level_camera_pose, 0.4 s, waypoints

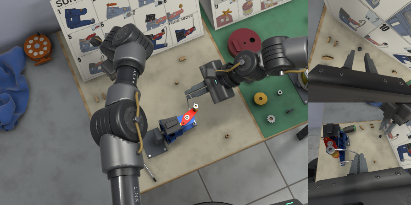R 94 1257 439, -72 68 -13, -37 -21 90, 3. L -106 1319 527, 0 100 0, 73 0 68, 30. Base. Camera 1372, -1 95 31, 100 1 0
R524814360428568487463479590003 L474830382500600500573500568030 B500500500

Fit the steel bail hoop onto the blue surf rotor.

R524816360428568487463478590001 L473830382500600500573500568030
